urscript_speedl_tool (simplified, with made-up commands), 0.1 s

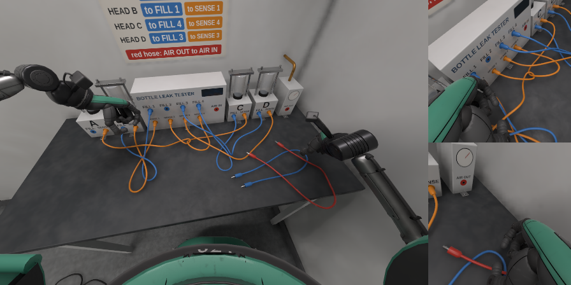R 340 441 328, -19 95 23, 75 -1 66, 13, tips 18 27 106, 17 68 107, 6 43 74, -10 40 66, -21 39 59. L -269 347 334, 24 93 -27, -34 -18 -92, 14, tips 17 -27 106, 17 -67 107, 7 -44 74, -10 -40 66, -21 -39 60. Base. Head 0 47. Camera 1351, 0 78 63, 100 0 0

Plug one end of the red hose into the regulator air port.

right: speedl(in_tool([0.096, -0.018, 0.078, 0.04, 0.13, -0.06]), a=5)
right: rq_move(220)
right: set_thumb([0.000, 0.000, 0.000])
right: set_index([0.000, 0.000, 0.000])
right: set_middle([0.000, 0.000, 0.000])
right: set_ring([0.000, 0.000, 0.000])
right: set_little([0.000, 0.000, 0.000])
left: speedl(in_tool([0.000, 0.000, 0.000, 0.00, 0.00, 0.00]), a=5)
left: rq_move(218)
left: set_thumb([0.000, 0.000, 0.000])
left: set_index([0.000, 0.000, 0.000])
left: set_middle([0.000, 0.000, 0.000])
left: set_ring([0.000, 0.000, 0.000])
left: set_little([0.000, 0.000, 0.000])
set_base([0.000, 0.000, 0.00])
set_head([0.00, 0.00])
